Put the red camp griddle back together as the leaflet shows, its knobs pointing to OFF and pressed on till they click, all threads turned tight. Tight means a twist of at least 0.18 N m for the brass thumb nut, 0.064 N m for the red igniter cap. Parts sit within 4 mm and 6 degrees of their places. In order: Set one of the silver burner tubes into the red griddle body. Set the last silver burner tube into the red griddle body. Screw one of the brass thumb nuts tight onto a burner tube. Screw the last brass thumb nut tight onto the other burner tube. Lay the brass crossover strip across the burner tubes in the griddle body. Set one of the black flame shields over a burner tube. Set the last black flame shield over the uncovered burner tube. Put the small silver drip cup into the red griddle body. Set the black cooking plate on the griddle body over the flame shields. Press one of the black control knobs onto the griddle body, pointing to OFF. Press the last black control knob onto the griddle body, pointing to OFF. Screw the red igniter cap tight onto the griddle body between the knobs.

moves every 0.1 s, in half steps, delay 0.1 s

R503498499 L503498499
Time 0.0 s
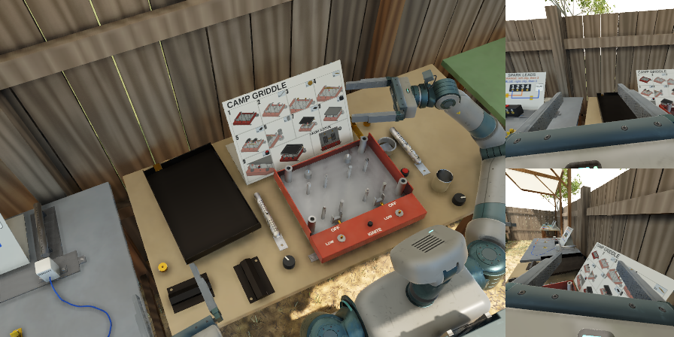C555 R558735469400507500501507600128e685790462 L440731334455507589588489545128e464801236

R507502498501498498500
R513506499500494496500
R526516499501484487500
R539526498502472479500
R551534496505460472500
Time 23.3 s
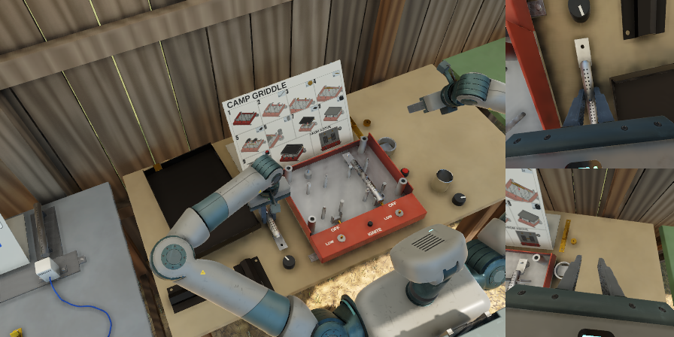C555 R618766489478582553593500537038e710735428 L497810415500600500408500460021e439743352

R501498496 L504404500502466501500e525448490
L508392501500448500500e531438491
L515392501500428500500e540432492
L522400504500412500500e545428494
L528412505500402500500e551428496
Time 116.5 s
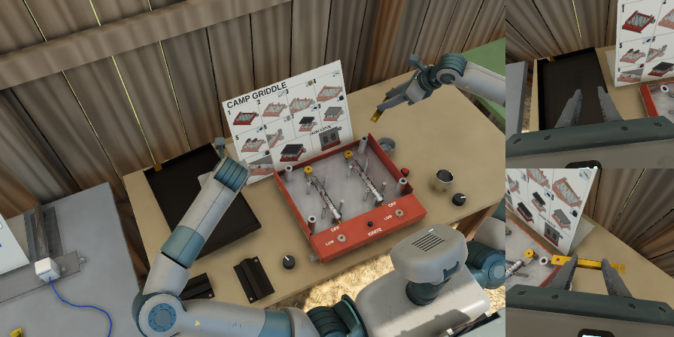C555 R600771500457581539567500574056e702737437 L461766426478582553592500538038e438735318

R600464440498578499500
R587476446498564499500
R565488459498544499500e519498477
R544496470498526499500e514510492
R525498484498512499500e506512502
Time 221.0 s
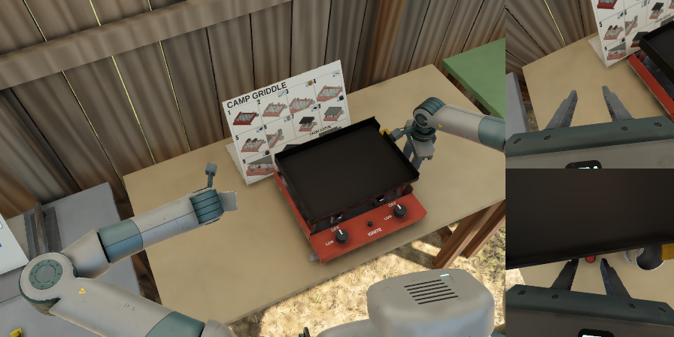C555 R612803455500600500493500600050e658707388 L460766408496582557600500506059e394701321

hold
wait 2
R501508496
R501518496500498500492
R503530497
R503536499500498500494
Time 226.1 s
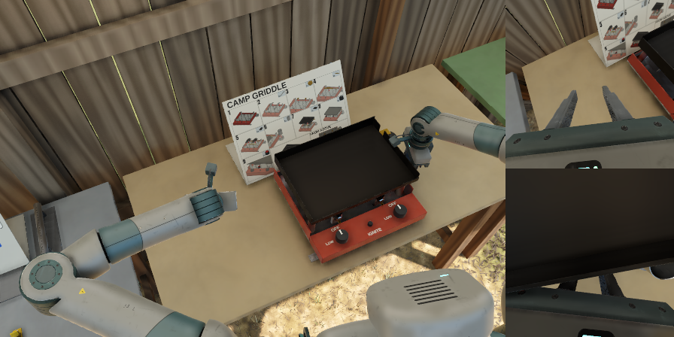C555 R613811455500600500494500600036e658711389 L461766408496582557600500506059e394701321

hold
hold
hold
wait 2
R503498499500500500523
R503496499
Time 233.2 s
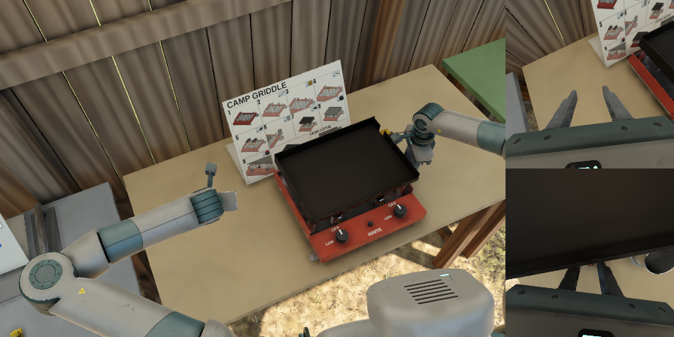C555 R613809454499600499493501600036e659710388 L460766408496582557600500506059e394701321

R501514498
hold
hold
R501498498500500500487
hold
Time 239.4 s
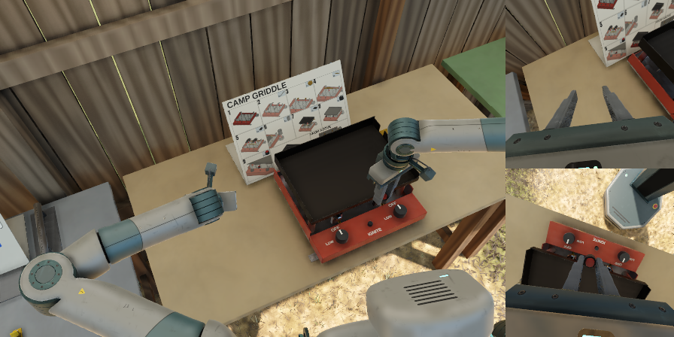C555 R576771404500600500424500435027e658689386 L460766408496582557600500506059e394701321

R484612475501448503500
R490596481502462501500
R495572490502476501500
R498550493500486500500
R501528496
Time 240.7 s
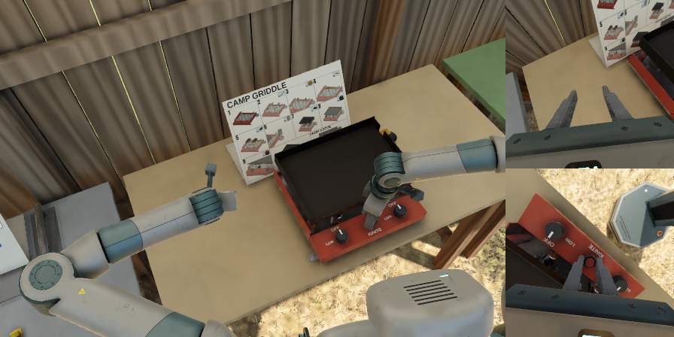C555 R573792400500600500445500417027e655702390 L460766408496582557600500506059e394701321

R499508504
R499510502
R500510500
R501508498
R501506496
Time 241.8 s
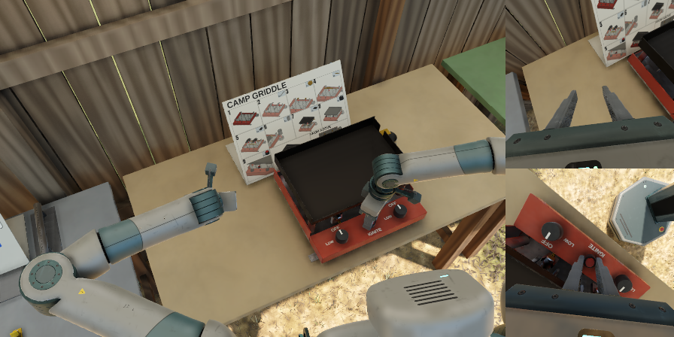C555 R573794401500600500433500426027e654704390 L460766408496582557600500506059e394701321

R501502498500628500500
R501502498500634500500e497504501
R499502497500638500500
R499502497500638500500
R497502497500638500500e499506502
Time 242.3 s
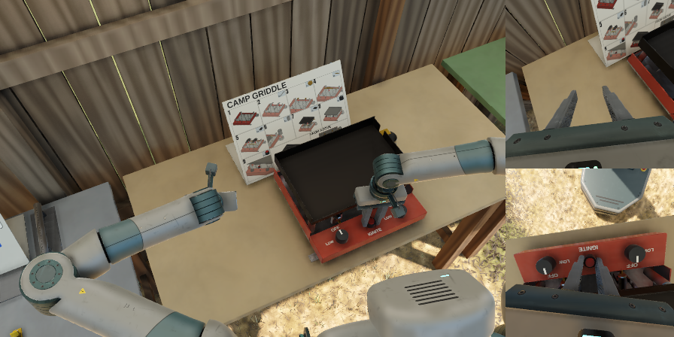C555 R573795401500600500400500497027e654704390 L461766408496582557600500506059e394701321

R497502497500638500500
R497502497500638500500e495502502
R495502496500638500500
R494502498501638503500
R494502498501638503500e497504501
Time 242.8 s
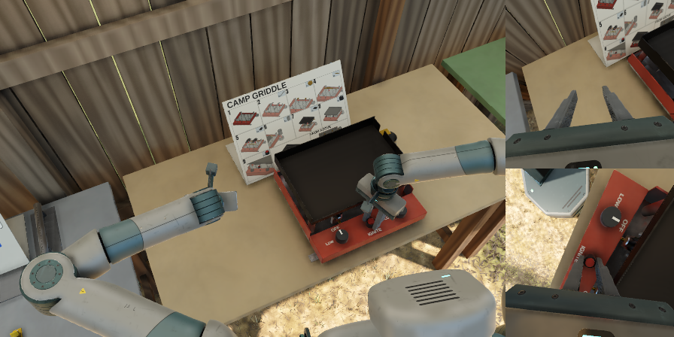C555 R574795401501600500450500587027e654705390 L461766408496582557600500506059e394701321

R494502500501638503500
R494502500501636503500
R493502502501638503500e497506501
R493502502501638503500
R492502503502638501500
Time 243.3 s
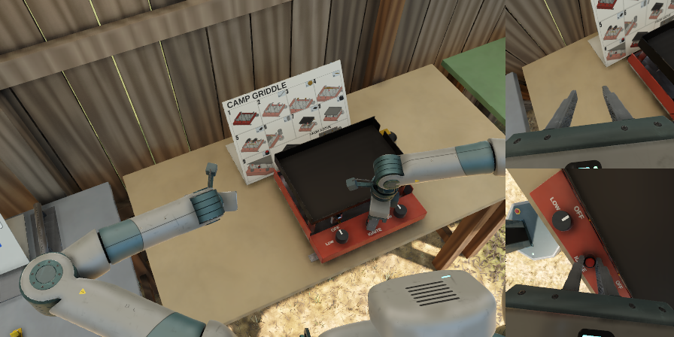C555 R574795400500600499534500594027e654705390 L461766408496582557600500506059e394701321

R494502504502638501500e495504502
R494502504502638501500
R494502504504638501500
R496502505502638501500e497504501
R496502505502638501500
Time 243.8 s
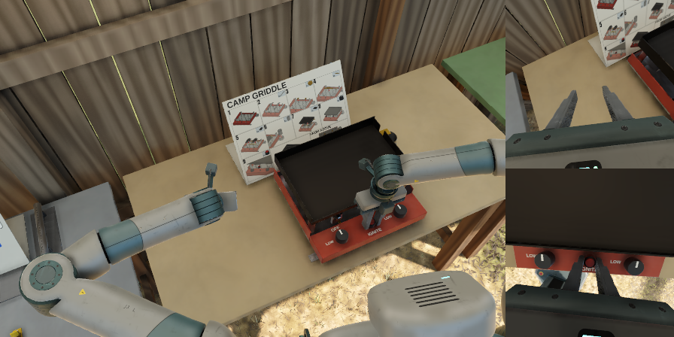C555 R573795400500600499599500515027e654706390 L461766408496582557600500506059e394701321

R498502506502638501500
R498502506503638499500
R500502506503638499500e495502502
R500502506503634499500
R500502504502618501500
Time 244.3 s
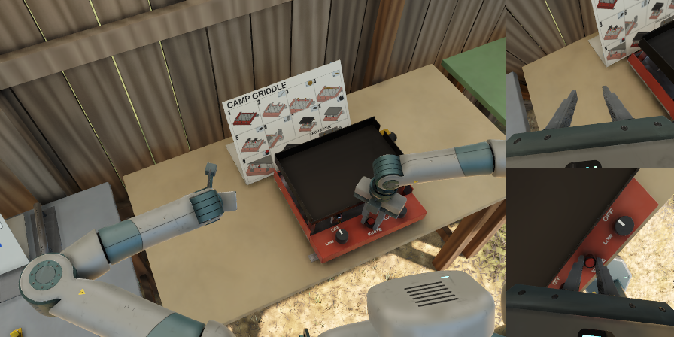C555 R573795400500600499568500427027e654706390 L460766408496582557600500506059e394701321

R500502504502596501500
R501502503502562501500
hold
hold
hold
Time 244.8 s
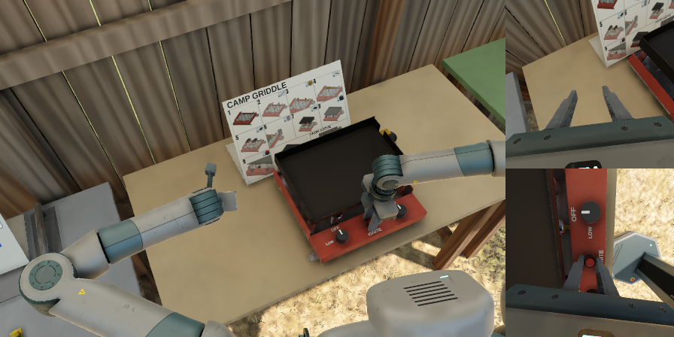C555 R572795400500600500522500403027e654707390 L460766408496582557600500506059e394701321

hold
R503498499500500500500
hold
hold
hold
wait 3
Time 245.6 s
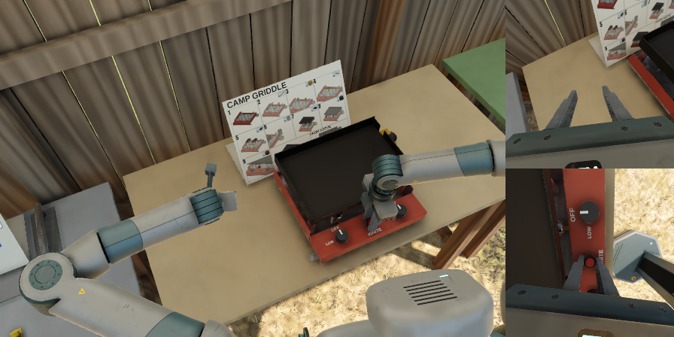C555 R572795400500600500521500402027e655707390 L460766408496582557600500506059e394701321

hold
R503498499500500500510
R503498499500500500506
R501498496
R501500498500484500500
R500502500502458501500
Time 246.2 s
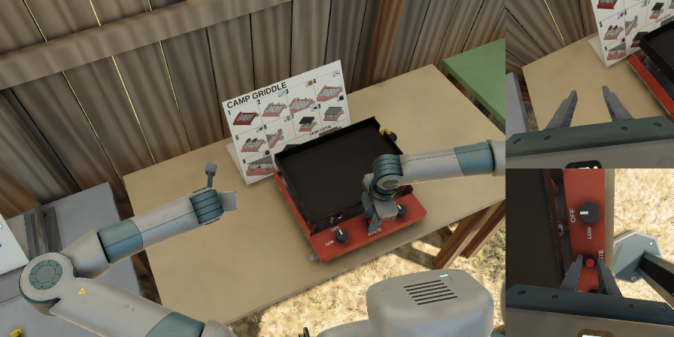C555 R573795400500600500523500403033e655707390 L460766408496582557600500506059e394701321

R502502501502422501500
R502502501502388501500e500500500
R503500499500366500500
R503498499500356500500
R503498499500354500500e497498501
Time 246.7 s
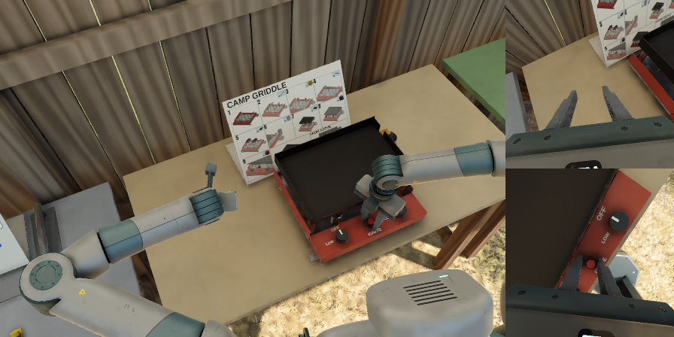C555 R572795401500600500583500444033e654707390 L460766408496582557600500506059e394701321

R503498499502352501500
R501500498502352501500
R501500496502352501500e500498500
R501500496500352500500
R503498499500352500500
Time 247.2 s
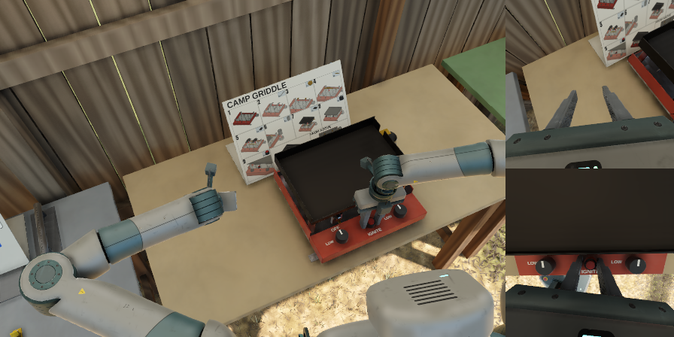C555 R572796401500600500594500535033e654707390 L460766408496582557600500506059e394701321

R503498499500352500500e497496501
R503498499502352501500
R503498499502352501500
R501498498502352501500
R501498498500352500500e497498501
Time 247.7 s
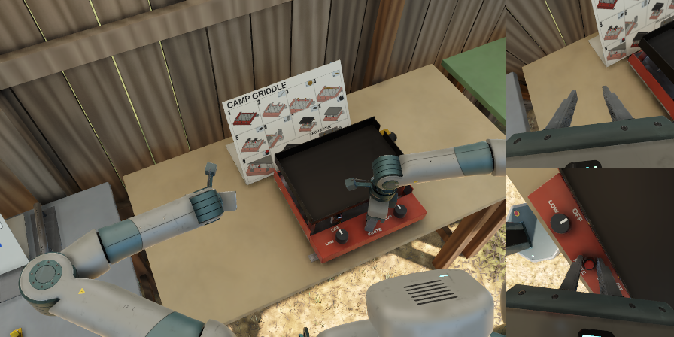C555 R572795401500600500505500600033e654706390 L460766408496582557600500506059e394701321

R501498498500352500500
R503498499500352500500
R503498499500352500500e497500501
R503498499502352501500
R503498499502352501500
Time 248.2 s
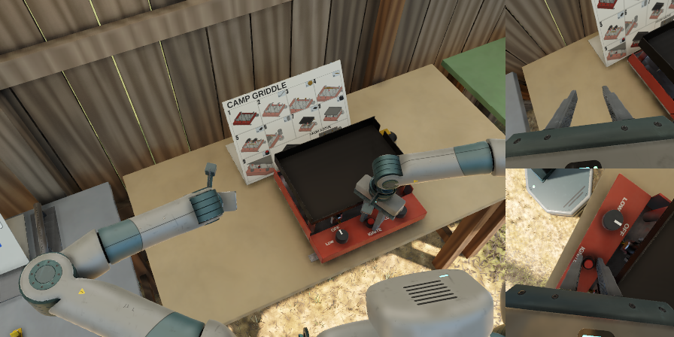C555 R573795401500600500422500562033e654706390 L460766408496582557600500506059e394701321

R501498498502352501500e493496502
R501498498501352498500
R501498498501352498500
R501498496500352500500
R503500497500352500500e500500500
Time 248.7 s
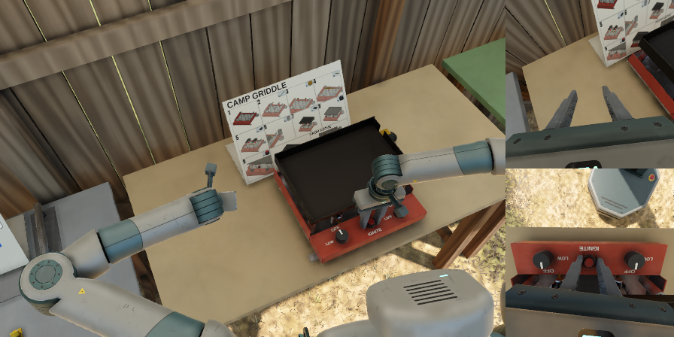C555 R572795401500600500412500453033e654705390 L460766408497582557600500506059e394701321

R503500497500362500500
R503498499502380501500
R501498498500410500500
R503498499500446500500
R503500499500476500490
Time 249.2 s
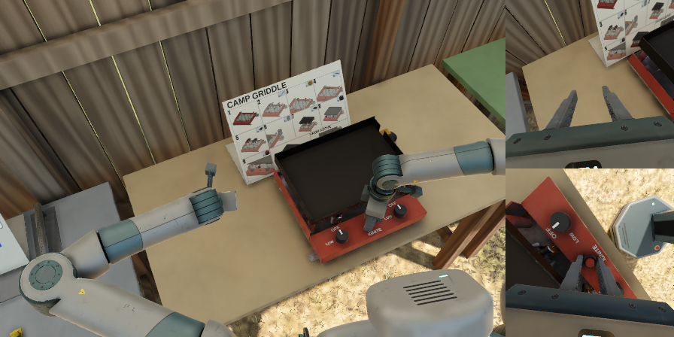C555 R572795401500600500468500405033e654705390 L460766408496582557600500506059e394701321

hold
hold
hold
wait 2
R503500499502526501500
R503500499500554500500e497496501
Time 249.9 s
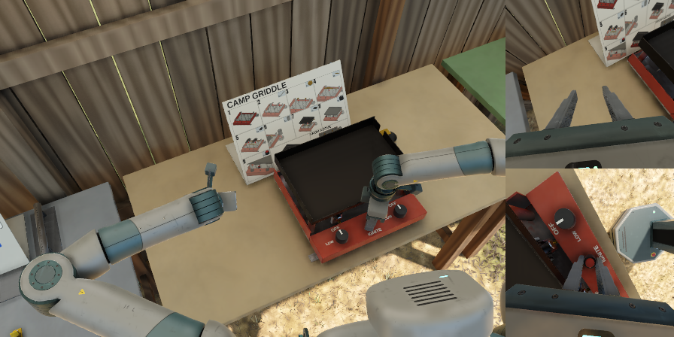C555 R572795401500600500474500404027e654705390 L460766408496582557600500506059e394701321

R503500499500592500500
R503500499500618500500
R503500499500634500500
R501500498500642500500e497502501
R501500498500644500500
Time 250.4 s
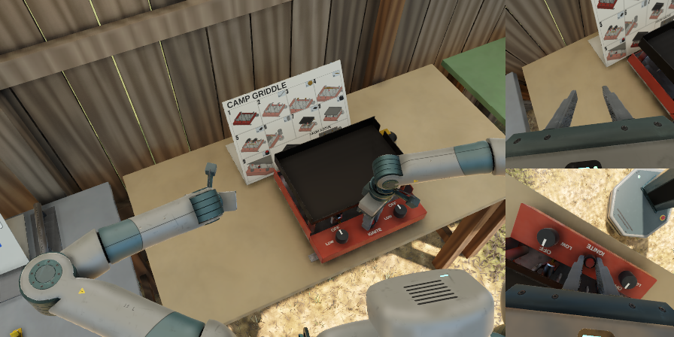C555 R573795401500600500417500445027e654705390 L460766408496582557600500506059e394701321

R500500496500644500500
R500500496500644500500e495502502
R499500497500644500500
R497500497500644500500
R497500497499644502500e497504501
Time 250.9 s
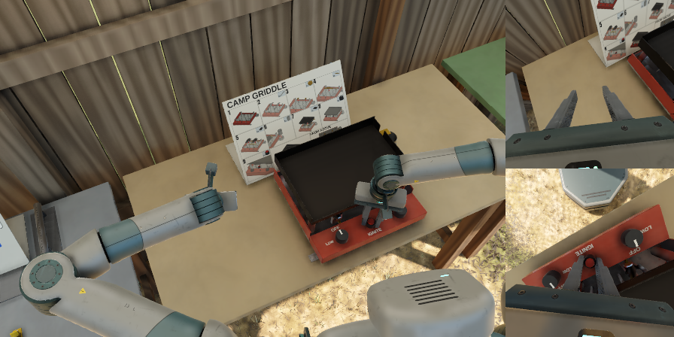C555 R573795401500600500410500543027e654705390 L461766408496582557600500506059e394701321

R495500496499644502500
R494500498499644502500
R494500498499644502500
R494500500499646502500e495504502
R494500500501646503500
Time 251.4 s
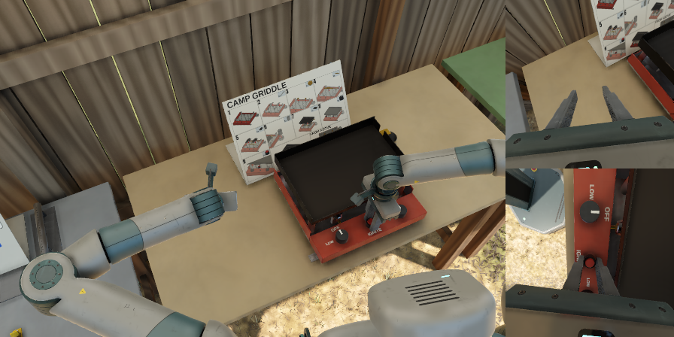C555 R574796401501600500480500598027e654706390 L461766408496582557600500506059e394701321

R493500502501644503500
R493500502501644503500
R495500502501644503500e500504500
R494500504502644501500
R494500504502644501500
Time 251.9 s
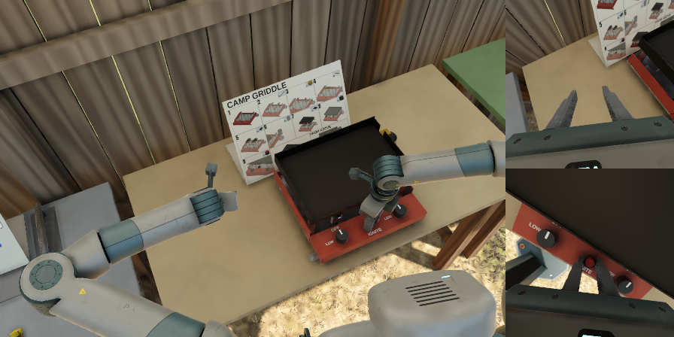C555 R573796400500600499574500568027e655707390 L461766408496582557600500506059e394701321

R496500505502646501500
R496500505502646501500e497502501
R498500506502646501500
R498500506503644499500
R498500506503644499500
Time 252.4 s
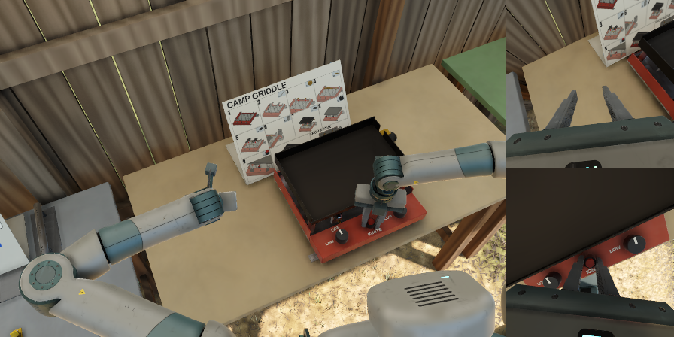C555 R573796400499600499592500462027e655707390 L460766408496582557600500506059e394701321

R500500504501640498500e495504502
R500500504500624500500
R500500504500600500500
R501500503500564500500
hold
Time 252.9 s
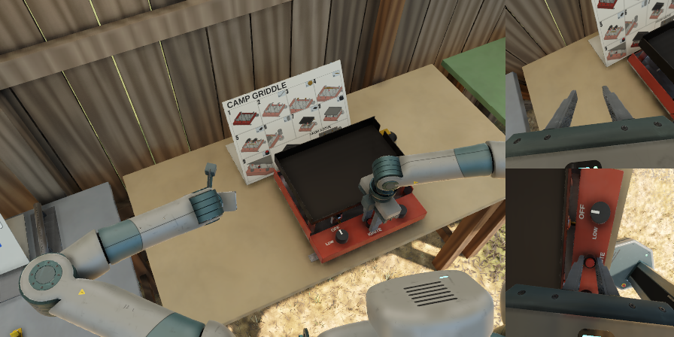C555 R572796400500600500529500404027e655708390 L460766408496582557600500506059e394701321

hold
hold
hold
R503498499
hold
hold
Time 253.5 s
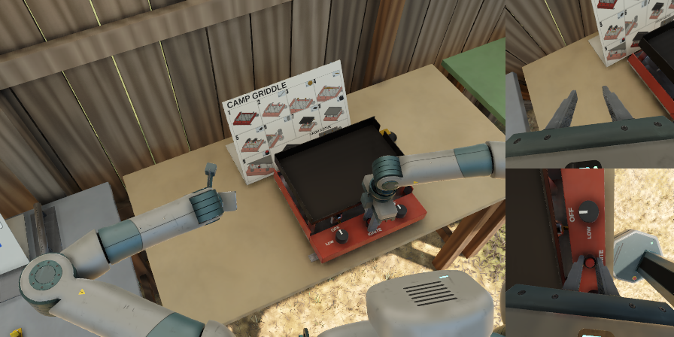C555 R572796400500600500520500402027e655708390 L460766408496582557600500506059e394701321

hold
R503498499500500500500
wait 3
R503498499500500500510
R503498499500500500506
hold
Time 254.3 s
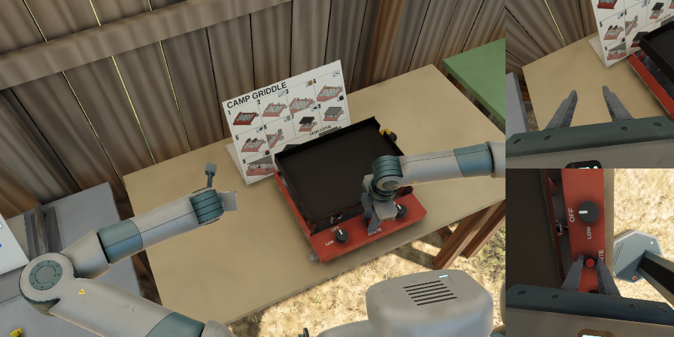C555 R572796400500600500520500402037e655708390 L460766408496582557600500506059e394701321

R501498498500482500500
R500498500500458500500
R502500501502422501500
R502500501502390501500e500498500
R503500499502366501500
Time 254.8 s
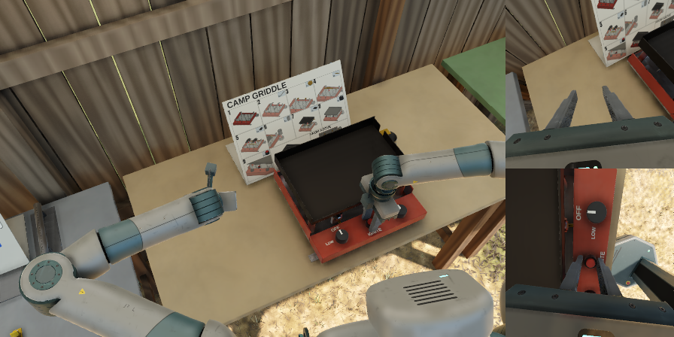C555 R572796401500600500546500411033e655708390 L460766408497582557600500506059e394701321

R503498499500354500500
R501498498500350500500e497494501
R501498498500350500500
R501498498502350501500
R503498497502350501500
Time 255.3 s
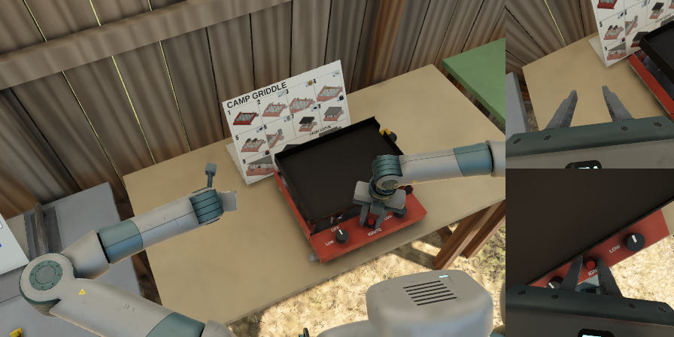C555 R572796401500600500600500493033e654707390 L460766408496582557600500506059e394701321

R503498497502350501500e496496500
R503500497500350500500
R501498498500364500500
R503498499500384500500
R503496499500420500500
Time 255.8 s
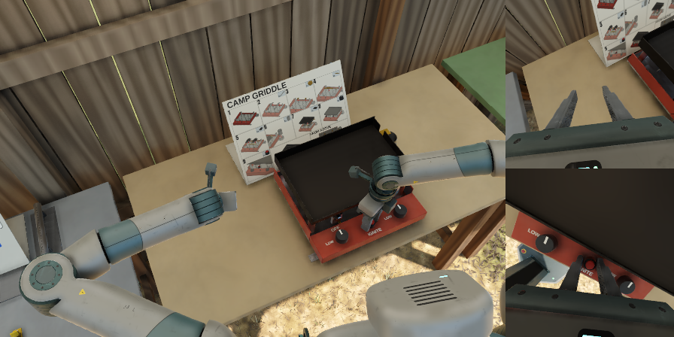C555 R572796401500600500557500582033e654707390 L460766408496582557600500506059e394701321

R503496499500454500489
hold
hold
hold
hold
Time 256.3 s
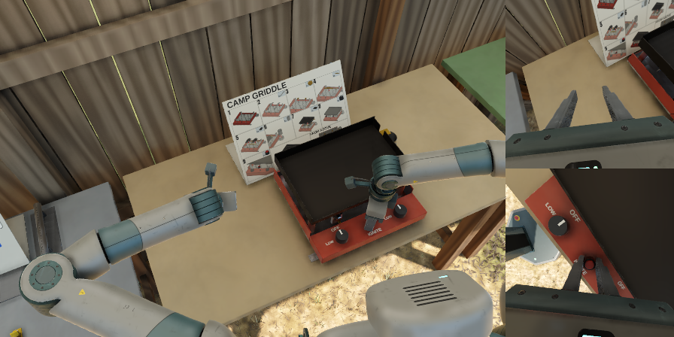C555 R572796401500600500532500595027e654707390 L460766408496582557600500506059e394701321

hold
R503498499500530500500
R503498499500558500500e497496501
R503498499500582500500
R503498499500588500500
R501498498500584500500
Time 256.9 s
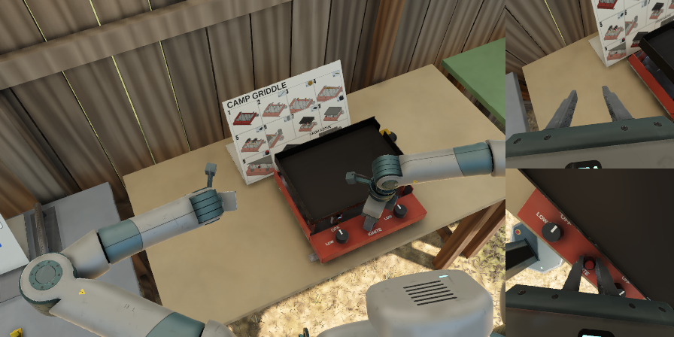C555 R573796401500600500560500580027e654707390 L460766408496582557600500506059e394701321

R501498498500578500500
R501498498500574500500
R501498498500574500500e497500501
R501498498500574500500
R499498497500574500500
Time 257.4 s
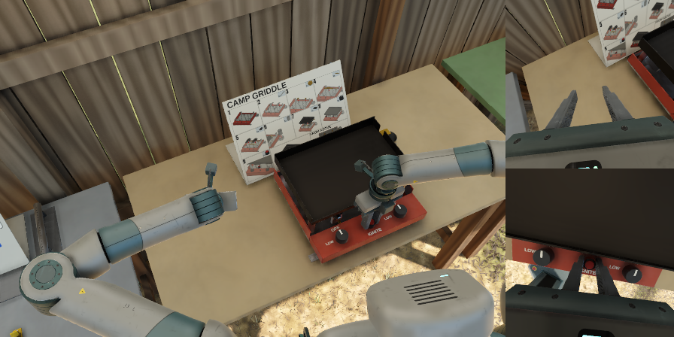C555 R573796401500600500593500536027e654707390 L461766408496582557600500506059e394701321

R499498497501572503500
R499498497501572503500
R499498497499572502500
R497498497499574502500e500500500
R497498497499574502500
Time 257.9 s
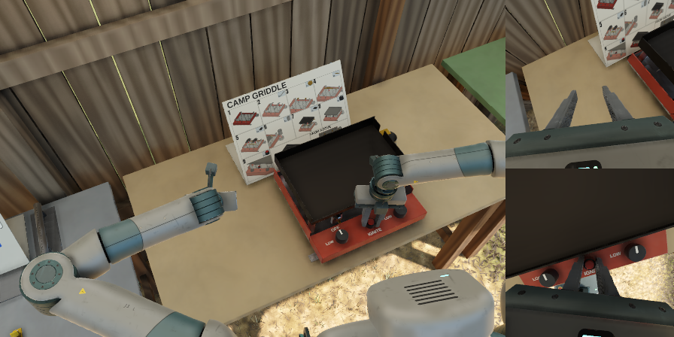C555 R573796401500600500599500485027e655708390 L461766408496582557600500506059e394701321

R497498497502572501500
R497498497502572501500
R497498497501572503500
R495498496499574502500
R494498498499570502500
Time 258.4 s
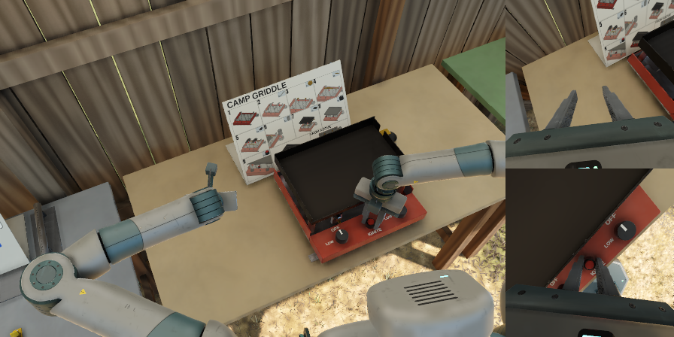C555 R573796401501600500578500438027e655708390 L461766408496582557600500506059e394701321

R494498498501558503500e497500501
R501498498500488500500
hold
hold
hold
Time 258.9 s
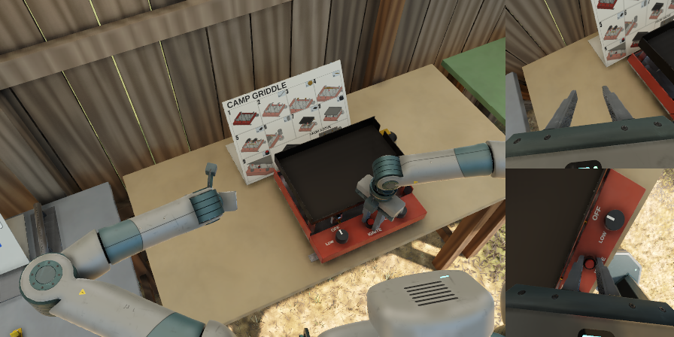C555 R573796401501600500569500428027e655708390 L460766408496582557600500506059e394701321

hold
R502498501500510500500
R502498501500520500500
R502498501500520500500
hold
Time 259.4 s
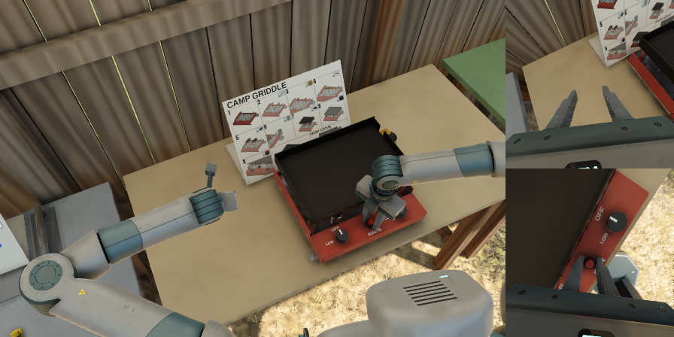C555 R573796401501600500566499425027e655708390 L460766408496582557600500506059e394701321

hold
hold
hold
R502498501500512500500
R502498501501522498500
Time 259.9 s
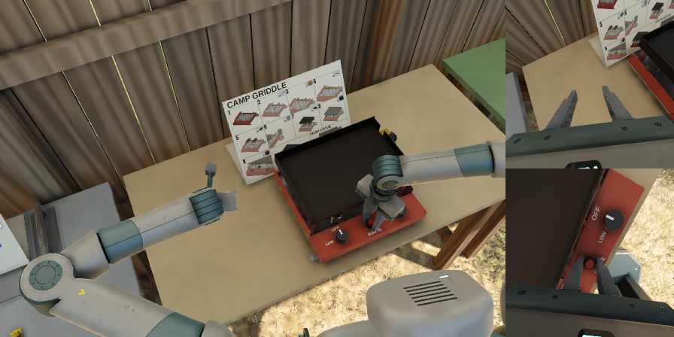C555 R573796401500600500563500422027e655708390 L460766408496582557600500506059e394701321

R502498501501522498500
hold
hold
hold
hold
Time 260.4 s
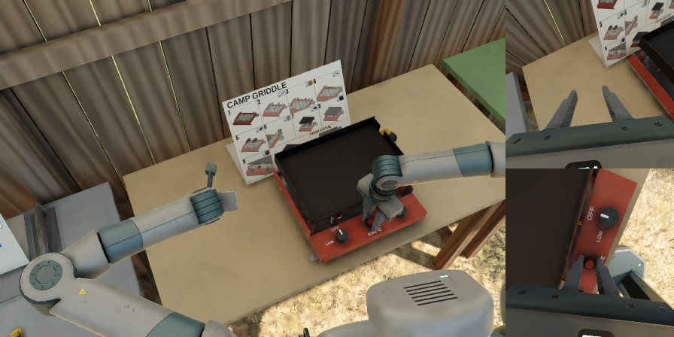C555 R573796401501600500556499417027e654708390 L460766408496582557600500506059e394701321

R502498501502502501510
R502498501502502501508
hold
R501498496500500500500
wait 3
R503488499
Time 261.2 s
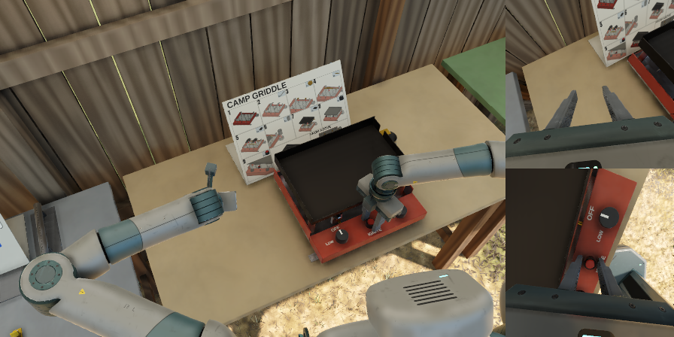C555 R573796401501600500555500416035e654708390 L460766408496582557600500506059e394701321

R503476499
R506452500
R512434502502500501500
R524414509508500501500
R540402518513500499500
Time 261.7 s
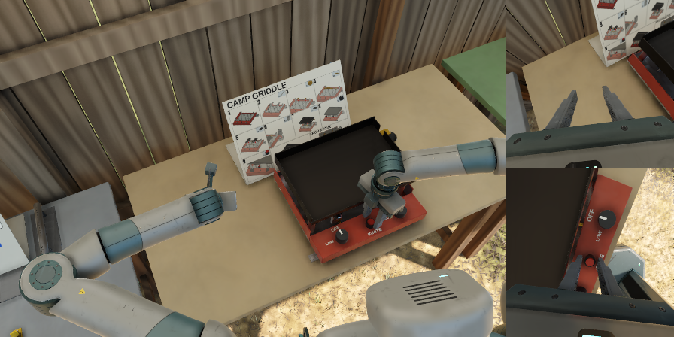C555 R574788401501600501555500417035e657703389 L460766408497582557600500506059e394701321

R564404529522500498500
R581412540527500497508e568446451
R600424547531500497500e583456440
R610434553534500496507
R616444555536500497500
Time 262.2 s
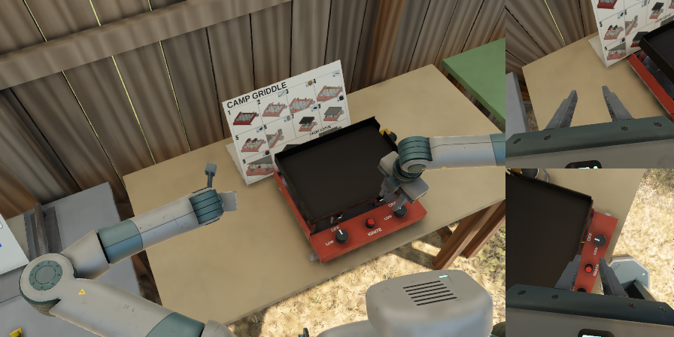C555 R588770409502598518555514418051e672692378 L460766408497582557600500506059e394701321

R618450556536500497505
R620456557536500497500e588508422
R618462556534502496500e584508421
R607472550529502496500
R593480542523500496504
